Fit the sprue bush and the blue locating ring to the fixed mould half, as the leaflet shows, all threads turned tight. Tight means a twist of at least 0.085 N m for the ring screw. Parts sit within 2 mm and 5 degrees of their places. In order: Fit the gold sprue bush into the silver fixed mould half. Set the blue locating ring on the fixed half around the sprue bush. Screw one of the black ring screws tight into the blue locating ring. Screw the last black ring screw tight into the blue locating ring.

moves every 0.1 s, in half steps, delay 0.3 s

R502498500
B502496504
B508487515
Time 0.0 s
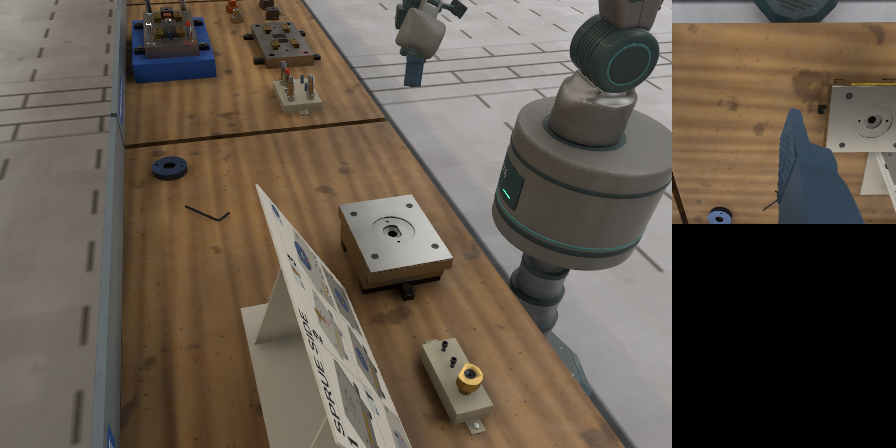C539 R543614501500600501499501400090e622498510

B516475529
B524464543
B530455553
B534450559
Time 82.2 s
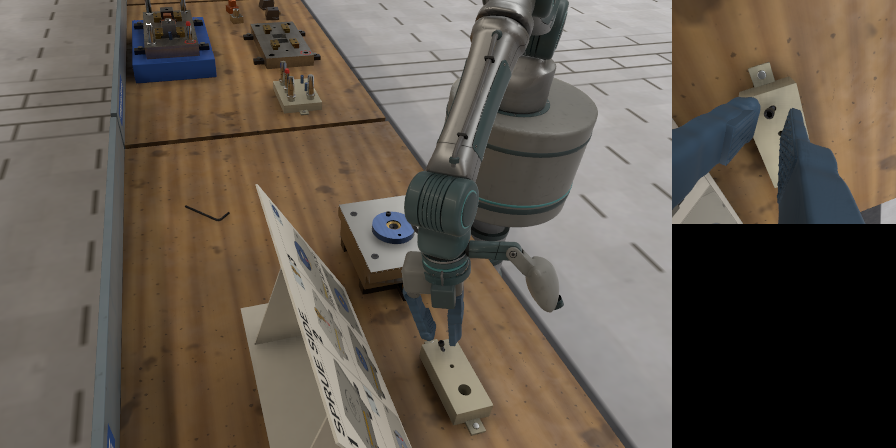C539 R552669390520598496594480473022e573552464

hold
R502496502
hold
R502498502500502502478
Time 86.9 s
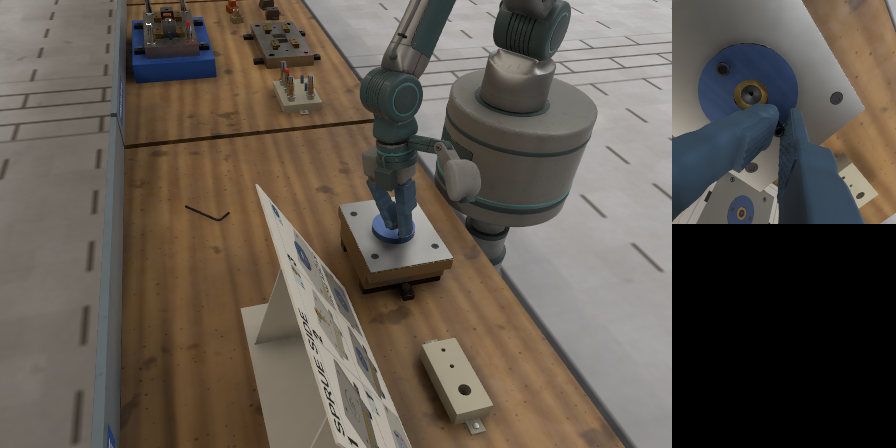C539 R538658440518598488575478438007e567522495

hold
R502498502500500500510
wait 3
R502496502
hold
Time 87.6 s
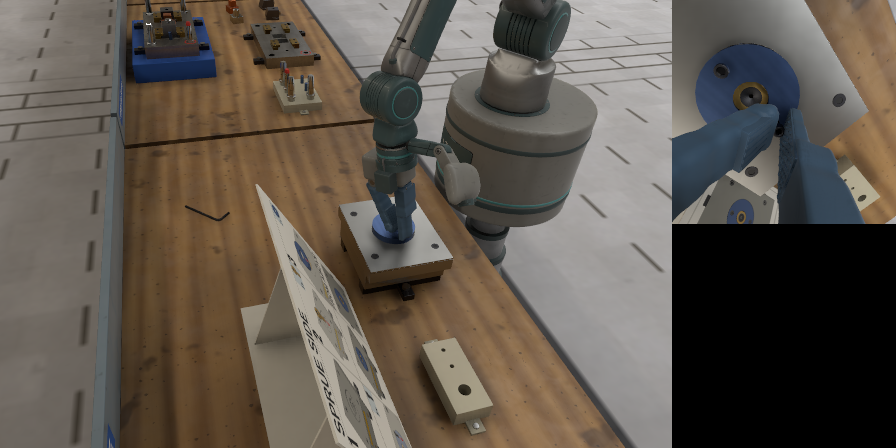C539 R538659440518598488575478438007e566523495

hold
hold
R503498505503500507500
R507498509511500516500
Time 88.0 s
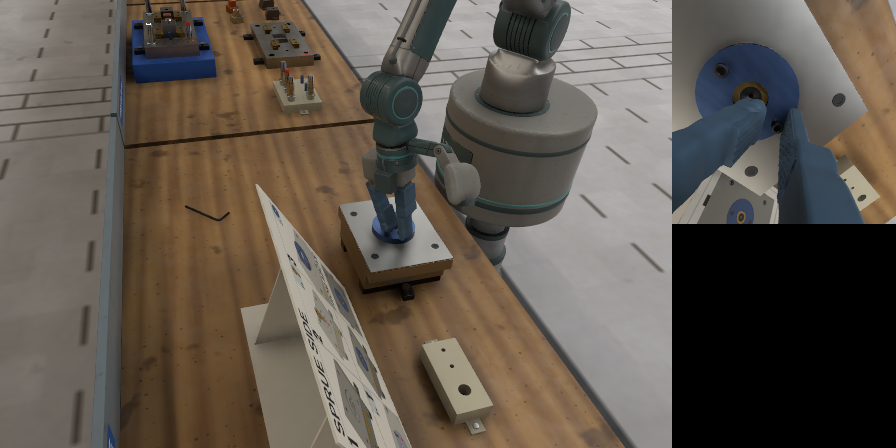C539 R538659440518598488575478438018e566523495

R510496514516500523500
R512494514518500525500
R508494512513500520500
hold
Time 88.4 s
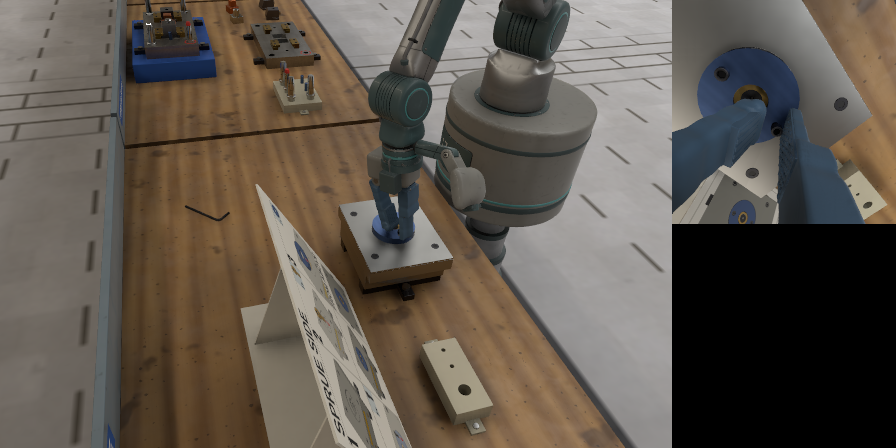C539 R539659441511599493576487437018e568522494

R501498504502500502500
hold
hold
R497498506500498500505
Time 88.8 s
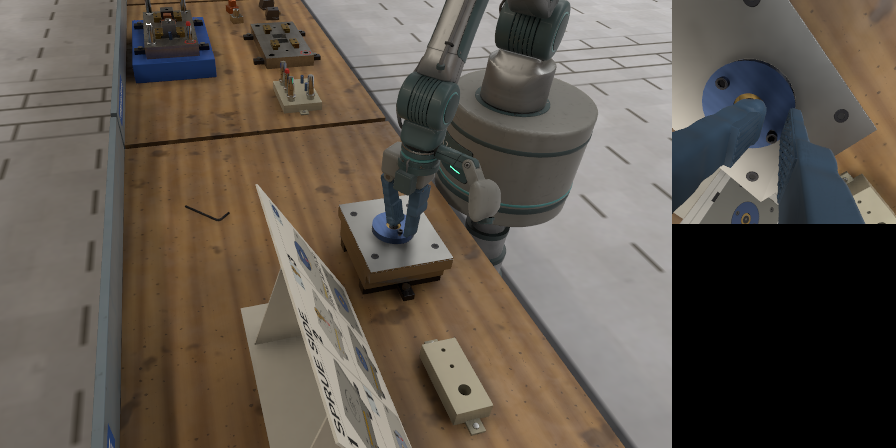C539 R540659443500600500577500436018e574520492

R491498507
R484498497
R478498486
R473498479
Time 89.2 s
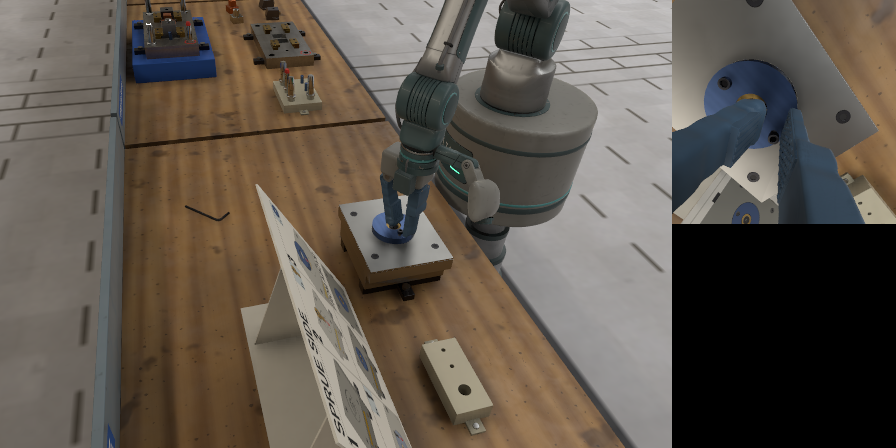C539 R539659443500600501578500437018e574520492

R475498480
R486498486
R501498496
R519498517
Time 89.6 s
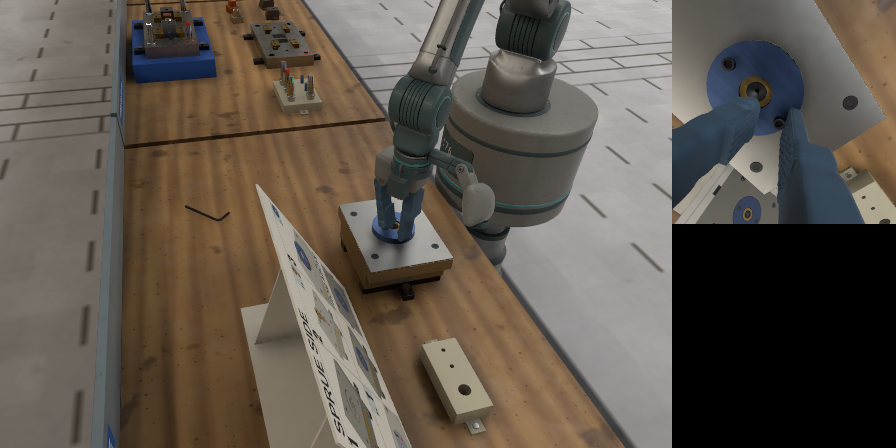C539 R536659439501600501578500437023e572522491

R531496536
R521494534
R501496518
R486498500
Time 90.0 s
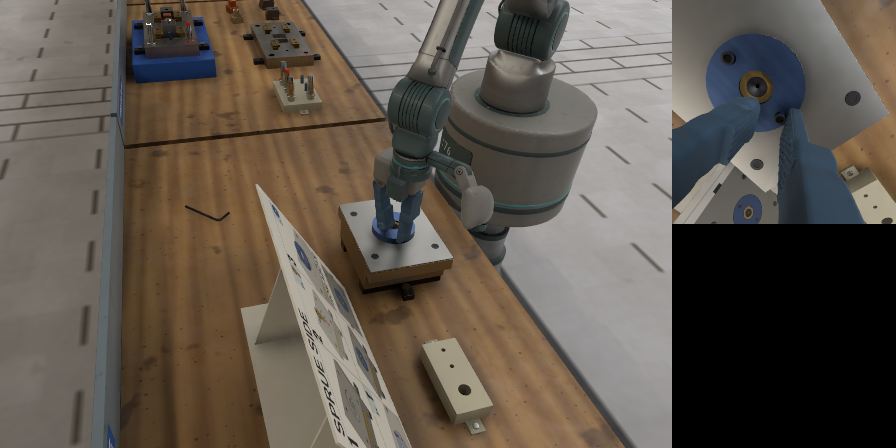C539 R536659439500600501577500437023e572523490

R478500488
R473500481
R475498480
R484498485
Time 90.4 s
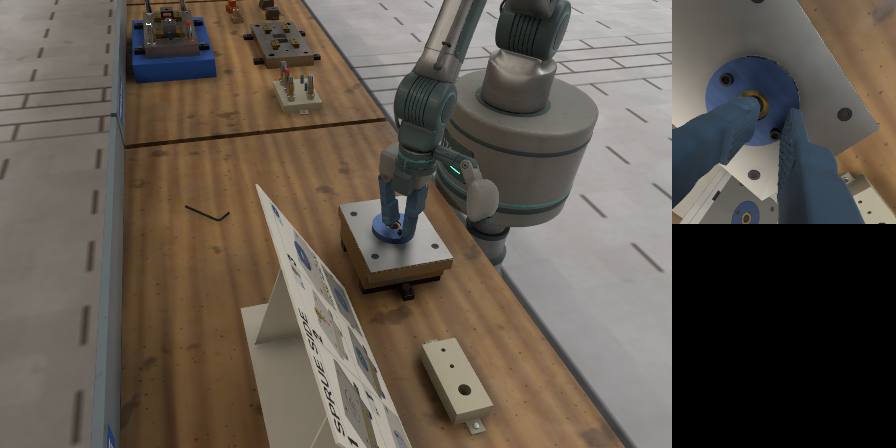C539 R539659442500600500578500437023e573521492

R499498494
R519498517
R532496536
R521496534
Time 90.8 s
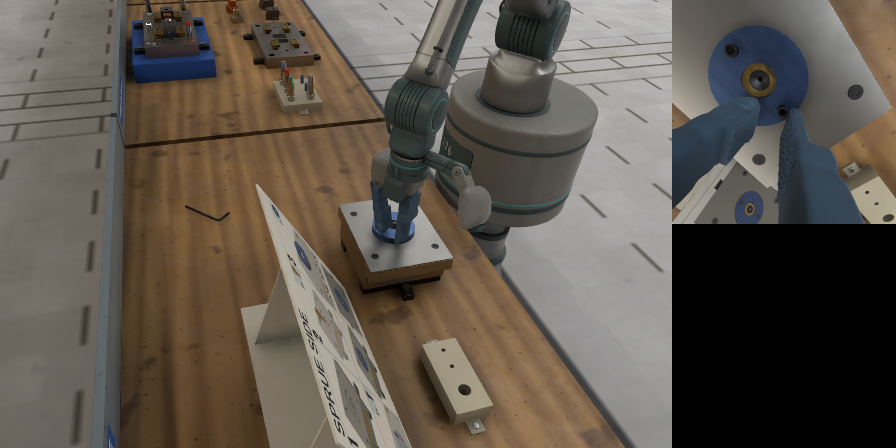C539 R535659438501600501577500437023e571523490

R501496518
R486500498
R478500488
R473498481
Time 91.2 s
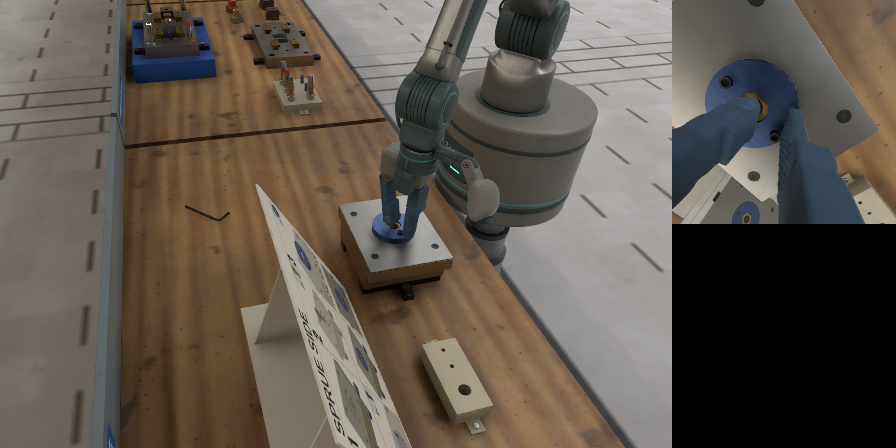C539 R539659443500600500578500437023e574520492

R473498479
R485498483
R499498494
R519496517
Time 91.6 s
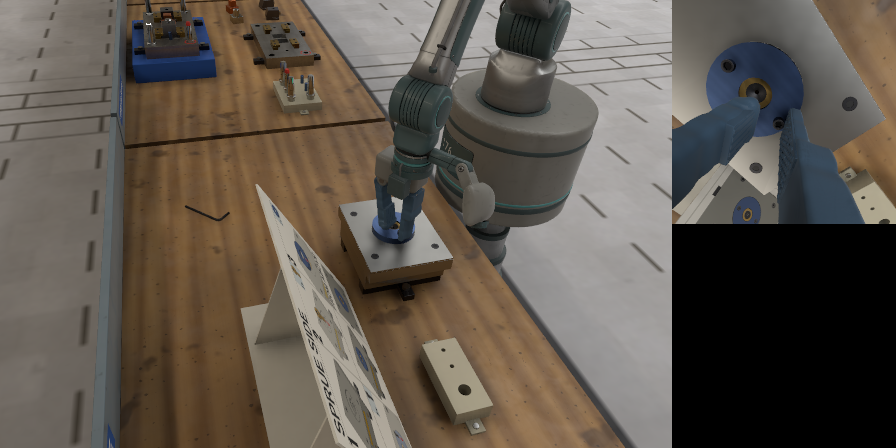C539 R537659440501600501578500437023e572522491

R532496536
R521496534
R501498518
R484498497
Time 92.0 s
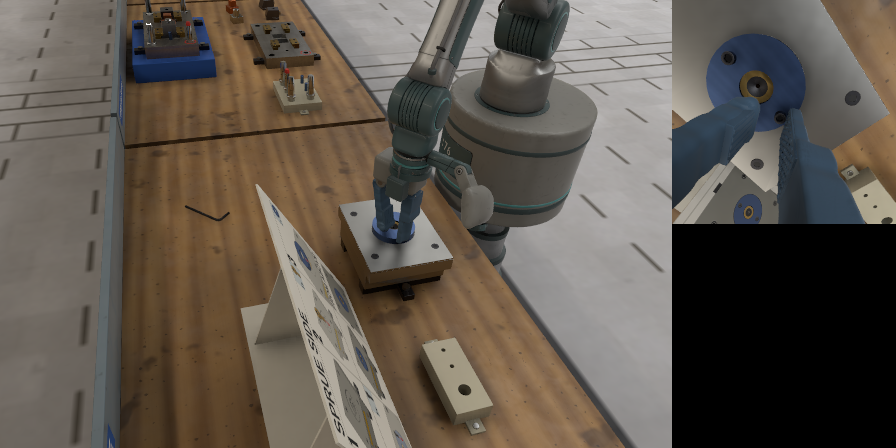C539 R537659440500600501577500437023e572523490

R478498488
R473498481
R475498480
R485498483
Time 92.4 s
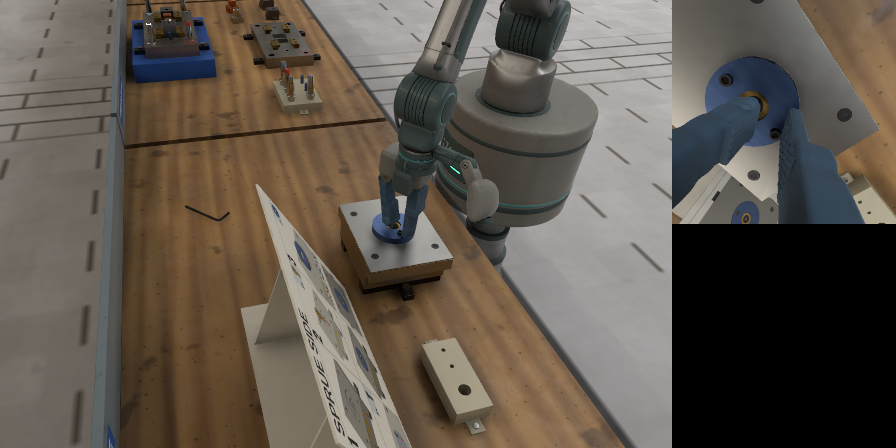C539 R539659442500600500578500437023e573521492

R499498494
R519498517
R531496536
R521496534
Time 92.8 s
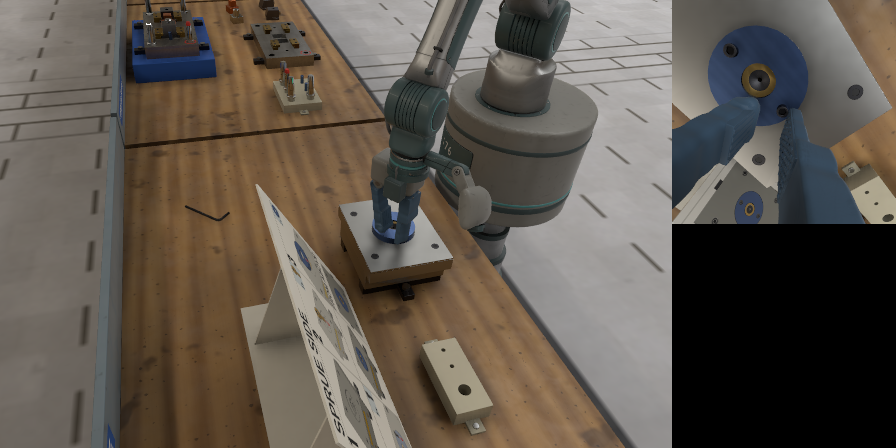C539 R535659438501600501577500437023e571523490

R501496518
R486498500
R478498488
R471498479
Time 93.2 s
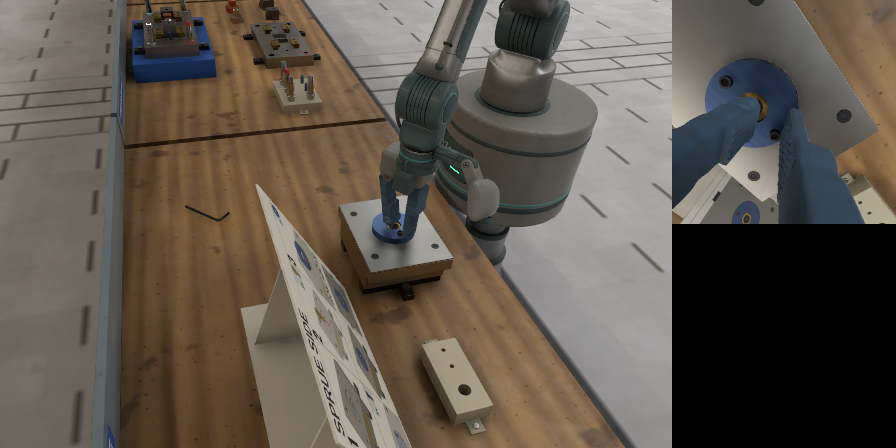C539 R539659443500600500578500437023e574520492

R473498479
R485498483
R501498494
R520498515
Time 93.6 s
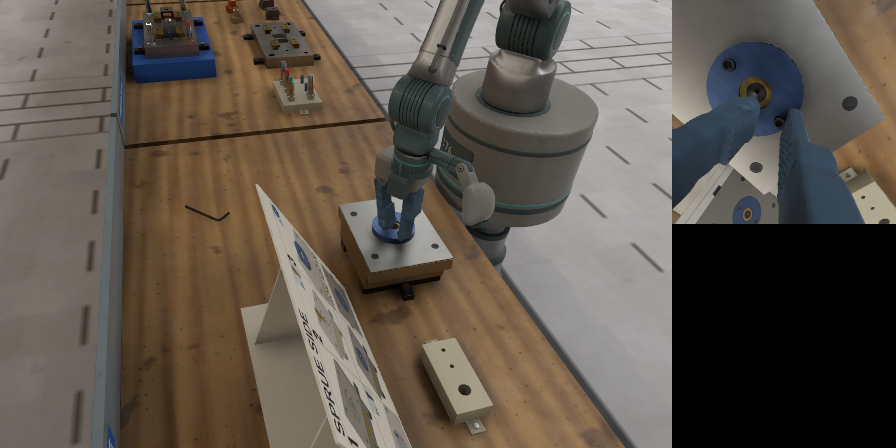C539 R537659440501600500578500437023e572522491

R531496536
R521496534
R501496518
R486498500
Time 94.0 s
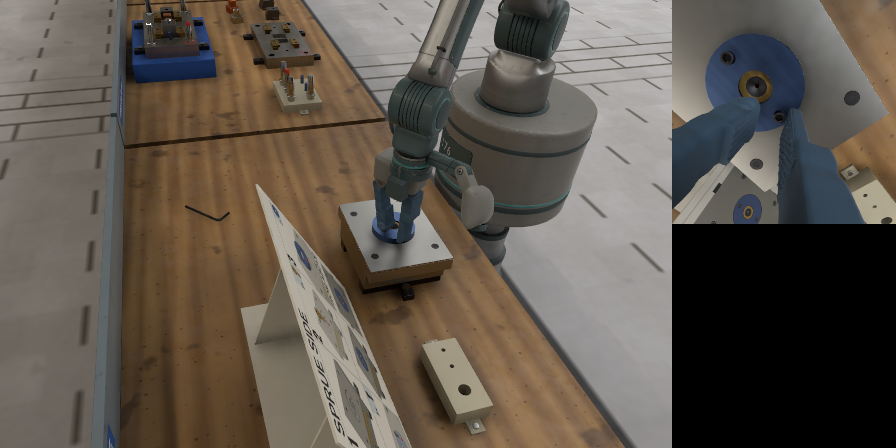C539 R537659440500600501577500437023e572523490

R478500488
R473498481
R473498479
R485498483
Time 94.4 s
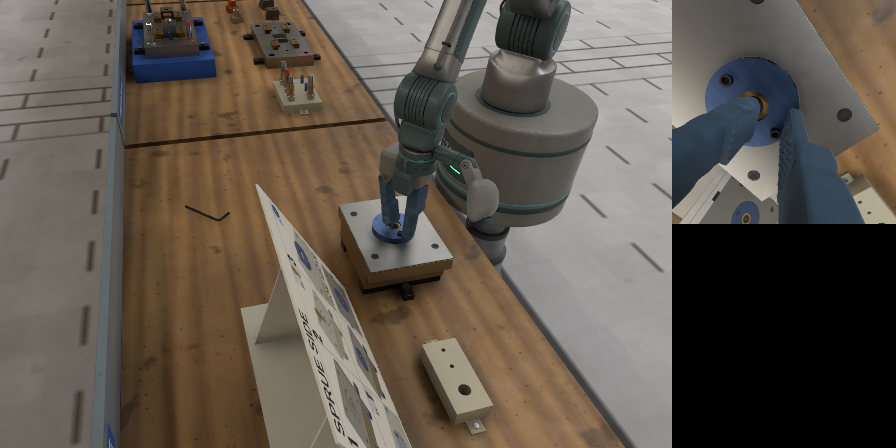C539 R539659443500600500578500437023e573521492

R499498494
R520498515
R533496534
R526496529
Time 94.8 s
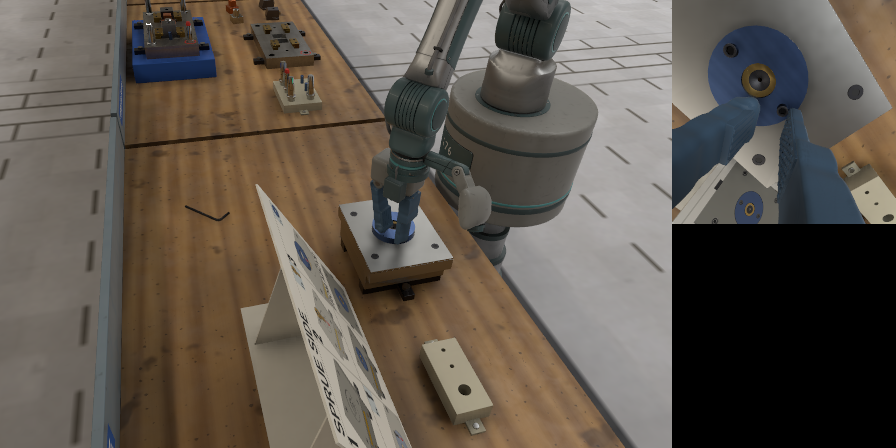C539 R535659438501600501577500437023e571523490

R510496514
hold
hold
R497498506
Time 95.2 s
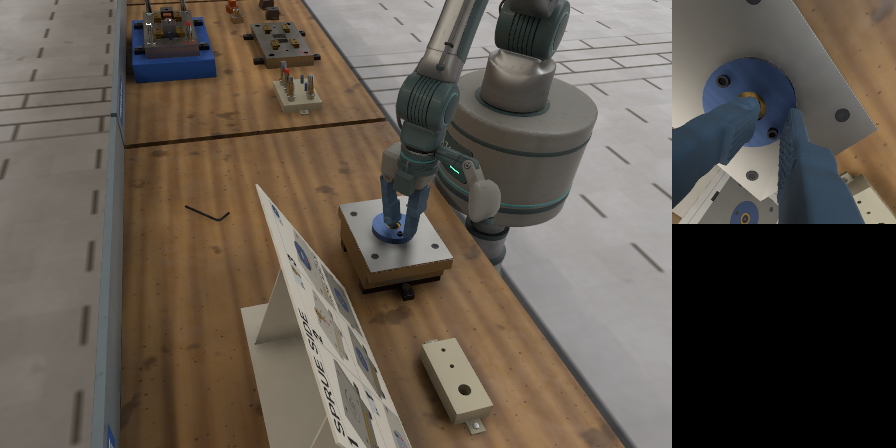C539 R540659443500600500577500437023e574521492

R491498507
R486498498
R478498486500502500500
R473498479
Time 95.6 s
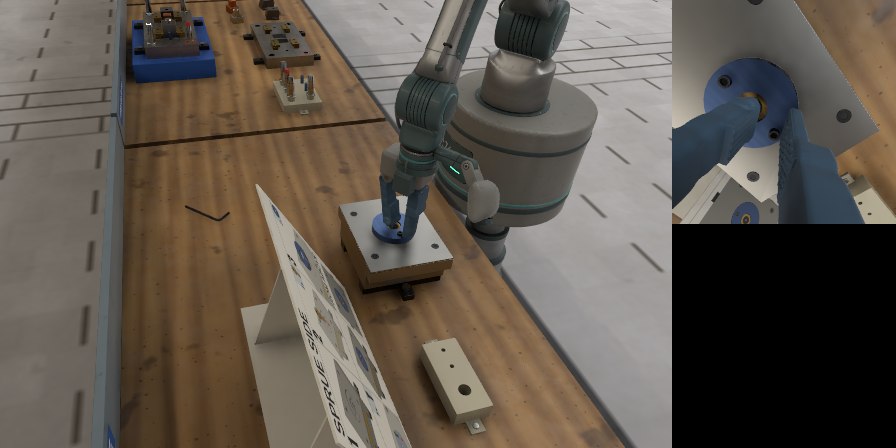C539 R539659443500600501578500437023e574521492

R475498480
R488496486
R497496491
R513496508
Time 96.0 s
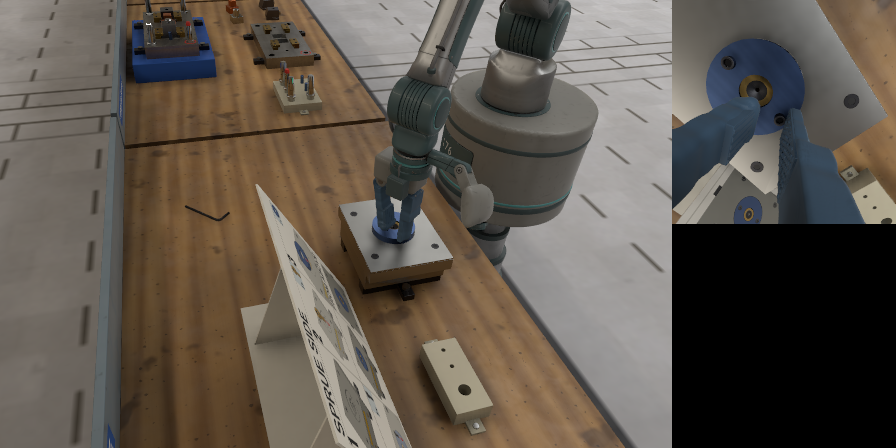C539 R536659439501600501577500436023e572523491

R523496522
R516496523
R500498514
R487498508
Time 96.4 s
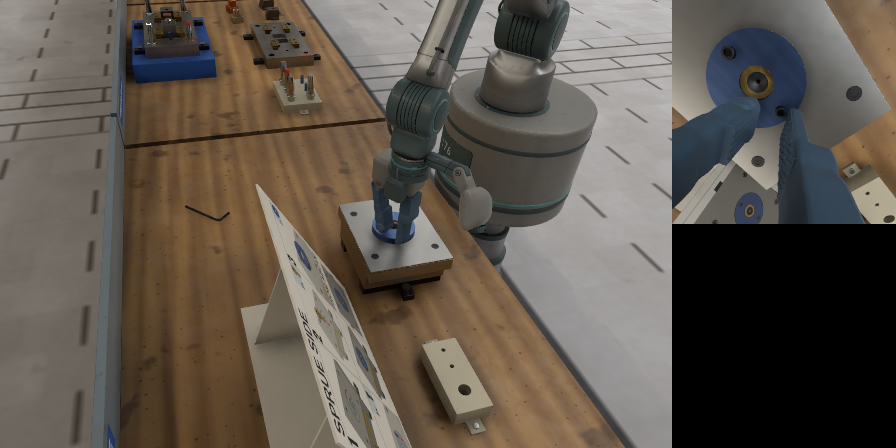C539 R537659439500600501577500436023e572523490

R483498507
R476498508
R472498508
R472498508
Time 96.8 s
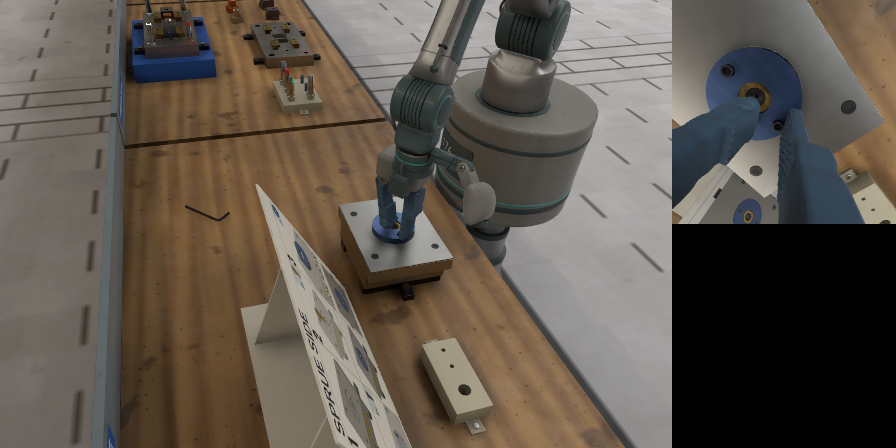C539 R538659441501600501577500436023e573522491

hold
R472500508501500504500
hold
hold
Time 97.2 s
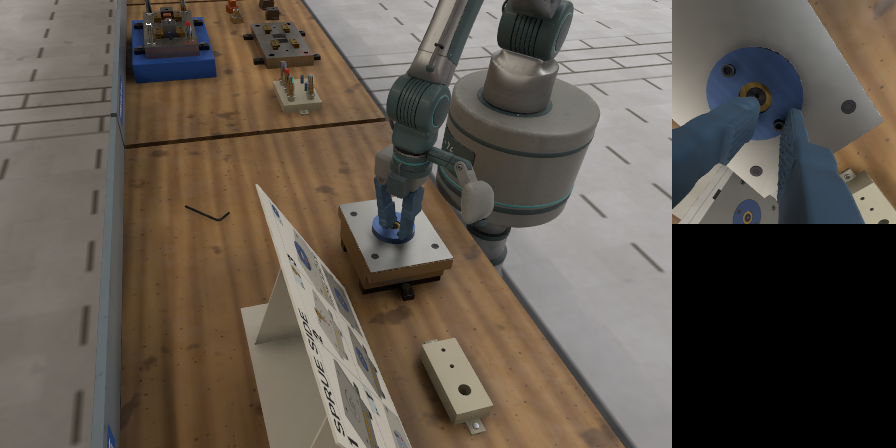C539 R538659441502600500577498437023e571522491

R472500508501516506500
R472500509501530506500
R474500512501536506500
R475500514503536507500
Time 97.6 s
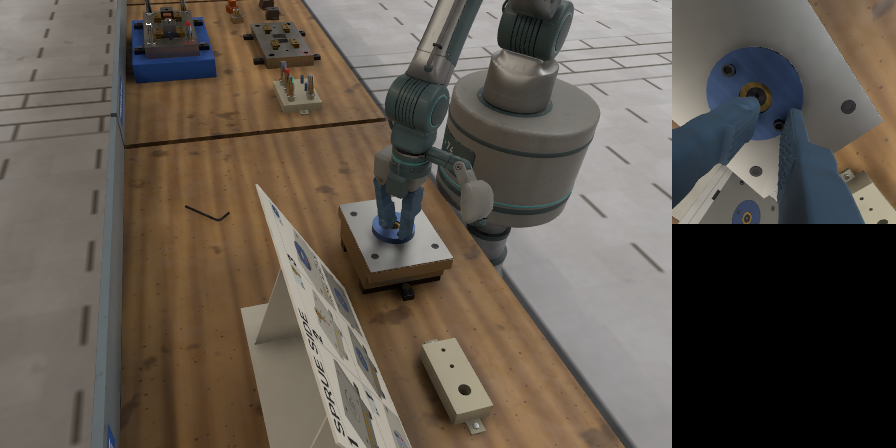C539 R538659441503600501577498436023e571522491

R475500516503536507500
R477498518503536507500
R478498521503538505500
R480498523503538505500
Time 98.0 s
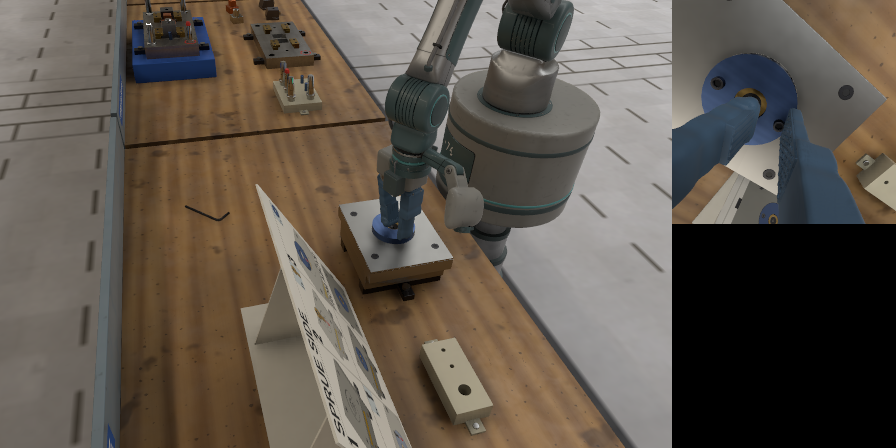C539 R538659441503600500559498419023e571522492

R482498523503538505500
R484500524505534505500
R484500524505522505500
R484500526505510505500
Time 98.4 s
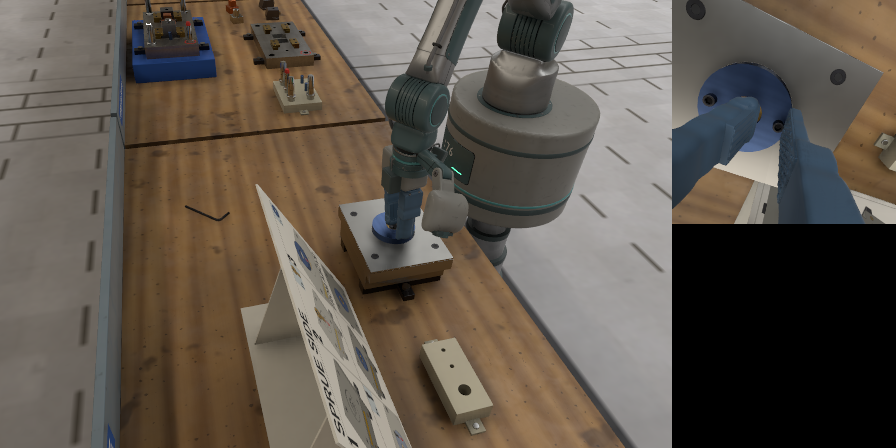C539 R538659441503600499537498407023e571522492

hold
hold
R490500523508502503540
R493500517508502503540
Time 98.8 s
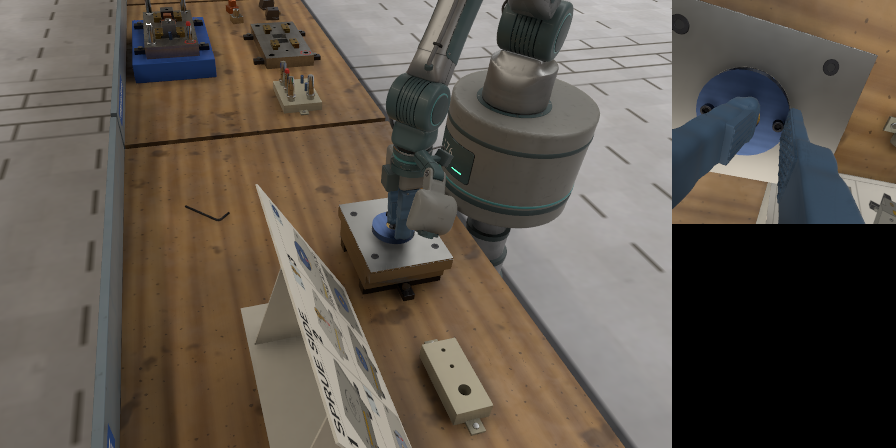C539 R537659440502600498525497403023e572521493

R496500512508502503540
R499500506506500503540
R500500500504500503540
R503496496504500503528
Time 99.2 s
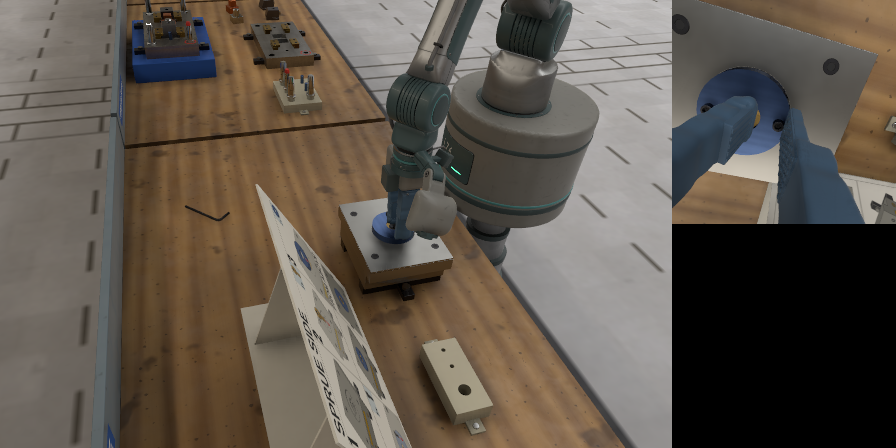C539 R537659440502600499525498403032e572521492

R503478496
R504454499
R509426508
R515412519
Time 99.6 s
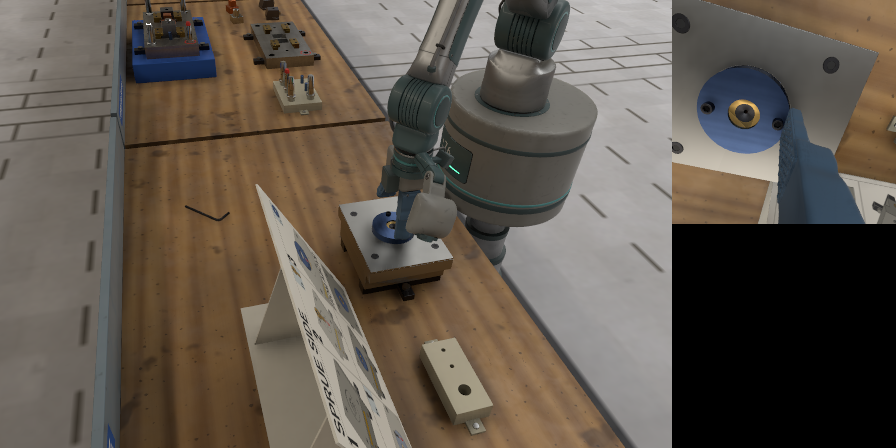C539 R537659440501600500525500403090e572522491

R523410532
R531416544
R534428548
R535440546
